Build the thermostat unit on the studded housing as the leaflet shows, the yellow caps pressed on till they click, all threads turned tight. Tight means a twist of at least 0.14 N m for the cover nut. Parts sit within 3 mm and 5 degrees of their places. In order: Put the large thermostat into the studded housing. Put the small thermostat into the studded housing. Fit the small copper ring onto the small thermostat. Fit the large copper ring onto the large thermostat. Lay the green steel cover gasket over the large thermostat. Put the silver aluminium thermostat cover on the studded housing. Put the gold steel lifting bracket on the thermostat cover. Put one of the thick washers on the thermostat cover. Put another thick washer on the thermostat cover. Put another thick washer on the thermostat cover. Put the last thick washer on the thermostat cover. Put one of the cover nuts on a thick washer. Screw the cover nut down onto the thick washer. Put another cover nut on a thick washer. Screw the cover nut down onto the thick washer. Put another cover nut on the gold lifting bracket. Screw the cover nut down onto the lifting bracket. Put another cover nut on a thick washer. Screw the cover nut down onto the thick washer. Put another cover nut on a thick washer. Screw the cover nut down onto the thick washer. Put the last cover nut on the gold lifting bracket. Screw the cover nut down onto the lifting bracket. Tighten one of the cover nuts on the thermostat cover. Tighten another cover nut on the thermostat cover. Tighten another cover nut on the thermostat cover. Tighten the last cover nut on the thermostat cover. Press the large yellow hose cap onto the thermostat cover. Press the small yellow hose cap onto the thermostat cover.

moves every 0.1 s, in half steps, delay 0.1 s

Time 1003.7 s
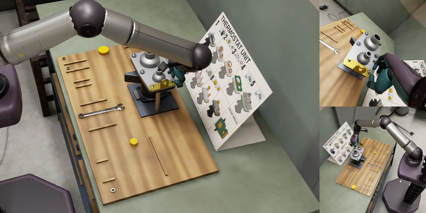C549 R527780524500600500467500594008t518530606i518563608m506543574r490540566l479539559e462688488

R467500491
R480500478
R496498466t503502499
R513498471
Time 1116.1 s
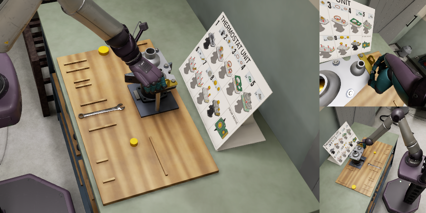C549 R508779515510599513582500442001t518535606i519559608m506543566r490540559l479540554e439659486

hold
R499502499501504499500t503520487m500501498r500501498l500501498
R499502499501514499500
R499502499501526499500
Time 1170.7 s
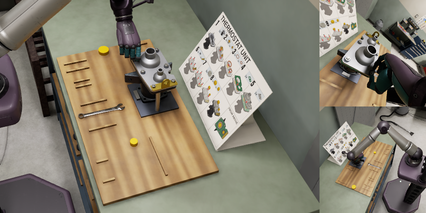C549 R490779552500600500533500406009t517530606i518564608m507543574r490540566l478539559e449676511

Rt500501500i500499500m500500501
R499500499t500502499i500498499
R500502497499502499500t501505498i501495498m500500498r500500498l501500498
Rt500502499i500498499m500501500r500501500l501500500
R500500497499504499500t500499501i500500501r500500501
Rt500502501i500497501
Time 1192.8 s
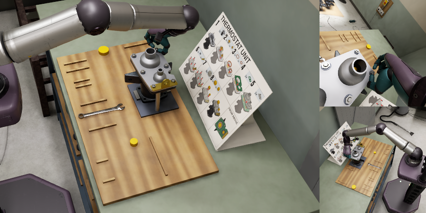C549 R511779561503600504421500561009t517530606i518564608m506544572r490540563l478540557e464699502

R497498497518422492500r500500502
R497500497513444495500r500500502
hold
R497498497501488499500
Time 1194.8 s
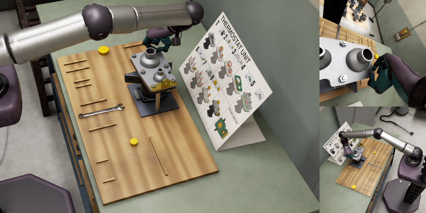C549 R511780562503599515403499525002t518535606i519559607m506543571r490540563l478539557e464706507

R497498497499506499500i501493497r500501498
R499500499496514502500t501507497i502492496m500500499
R499500499494524503500t501508497l500501499
R499500499492532503500t501509496i501491495m500500498
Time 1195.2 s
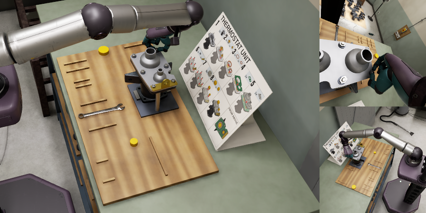C549 R511780562504599513405500532002t517534606i519558608m506543569r490541561l479540556e464705506

R499500499492536503500
R499500499492538503500t502511495i501490495r500500499l500500499
R499500499493538504500
R499500499492538506500t503512494i502489494m500501499
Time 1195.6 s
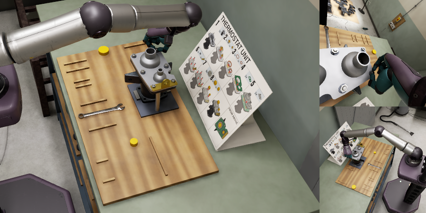C549 R511780562504600507414500551002t516534606i518559608m507543568r490541560l478540555e464701503

R499500499492538506500
R499500499493530504500t504514493i503488493r500501499
R499500499497522503500
R498502496497516503500t504515492i502486492m500500499l500501499
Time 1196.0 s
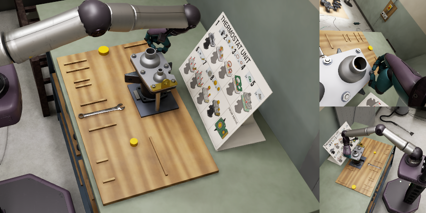C549 R512780562502600502424500565003t516534606i521558608m507544567r490542560l478540554e464699501

R497502494499514501500
R496502496497512503500t504516491i498486490r500500499
R497502497497514503500
R499502499496520504500t506517490i500484489m500500499l501500499
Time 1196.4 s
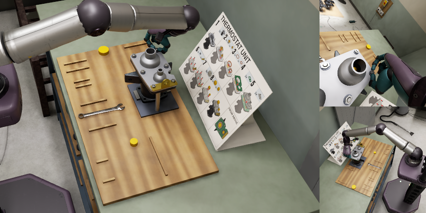C549 R511780561500600501429500571002t514534606i521559608m507544566r490542559l478541553e463697500

R499502499496526504500
R499500499496526504500t507518489i502483489m500500499r500500499
R498500496497522503500
R497500497497516503500t508520488m500500499l500500499
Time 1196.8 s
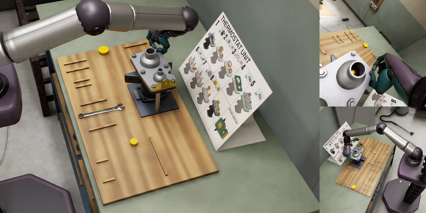C549 R512780562498600499440500580002t515534606i519558608m507544565r490542558l479541553e463695499

R496500496497514503500
R496500496497512503500t507521487i504482488r499501499
R496500496499514504500
R496500496499520504500t507522486m500501499r500501499l500501499
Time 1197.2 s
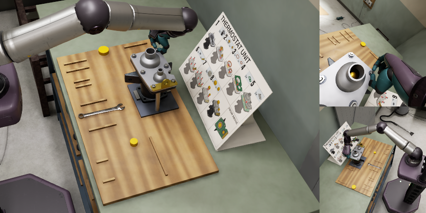C549 R512780562496600497447500585002t515534606i518558608m507544564r490543557l479541552e463694498

R496500496497528506500
R496500496496532507500
R496500496496536510500
R496500496496536510500
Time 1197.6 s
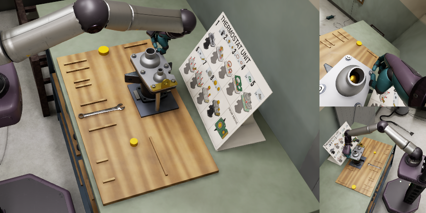C549 R512780561491600497462500593002t514535606i518558608m507545563r490543557l478542551e462691497

R496500496497536509500
R496500496497526506500
R496500496500514503500
Rt509521486m500500499r499500499
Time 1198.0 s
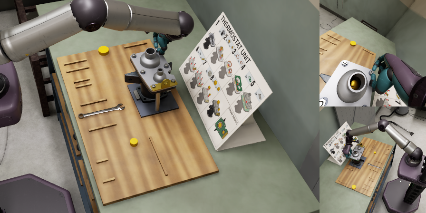C549 R512780561487599497478500598002t514535606i518558608m507545563r490543557l478542551e461689495

hold
hold
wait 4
R499498499
hold
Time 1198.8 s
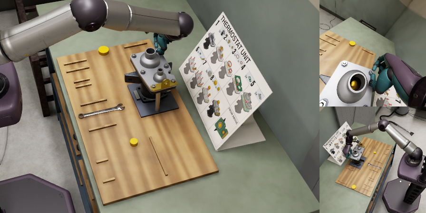C549 R512780561487599497478500598002t515535606i518558608m507545563r489543556l478542551e461689495

hold
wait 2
R499498499
Rt508521486i504482487
hold
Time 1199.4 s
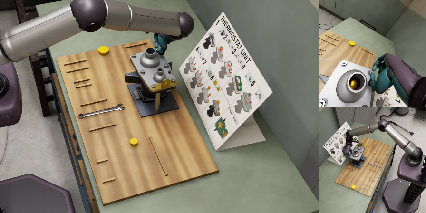C549 R512779561486599497478500598002t517535606i518558608m507545563r489543556l478542551e461689495

hold
R494498497
Rt506519488i504483489
R491498497500498500500t503509496i502492496
R489500495500494500500t500499500i500501500
R487500496501492499500t500497500i500503500
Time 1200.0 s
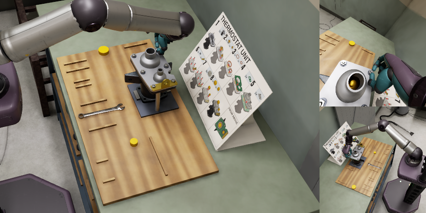C549 R513779561487599497478500598002t518536607i519558608m507545563r489543556l478542551e461689495

R487500496500490497500t500494502i499504500
R494498497501484496500t500495500i499504500
R497498500501474493500i499503500m500500501r500500501
R497498500505458489500i500502500m500499504r500499503l501499503
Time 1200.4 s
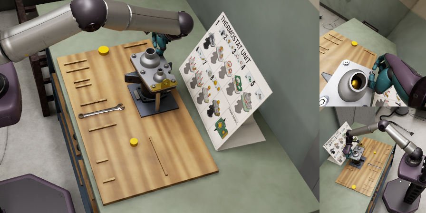C549 R511779561488599497472500596008t518531607i518562608m507545563r490543556l478542551e461689495

R496498499508440486500m500499506
R496498499511426483500m500500506r500498506l501498505
R496498499514418483500m500500506r500500504l500500503
R496498499515416484500m500499505r500500504l500500503
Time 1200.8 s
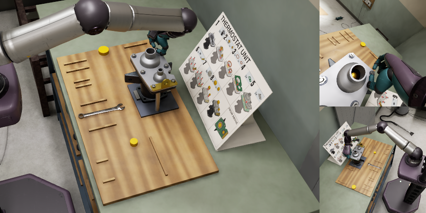C549 R511779561498600499441500581010t518530606i518564608m507544569r490541561l479540555e463694497

R496498496517416485500m500499504r500500502l500500502
R496498496518418490500r500500502
R496498496520418491500r500500502l500500501
R497498497514436494500r500500502l500500501
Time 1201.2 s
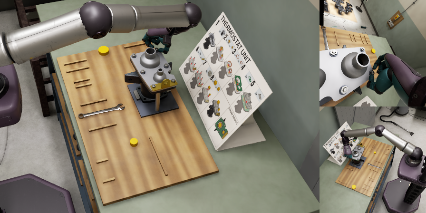C549 R511779561504599511408500539009t518530606i518564608m507543574r490541564l478540558e464703504

R497498497508462497500
Rr500499501
Rl501499501
hold
